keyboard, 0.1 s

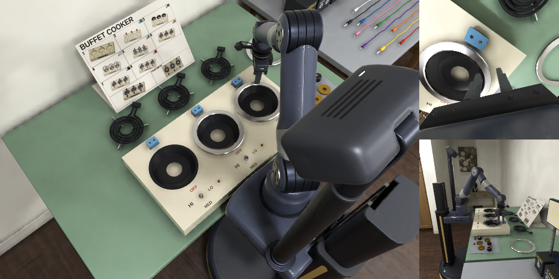R 185 1005 862, 0 100 -1, -1 1 100, 35. Base. Camera 1118, 0 87 50, 100 0 0

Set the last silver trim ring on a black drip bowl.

> d11 f1 w26
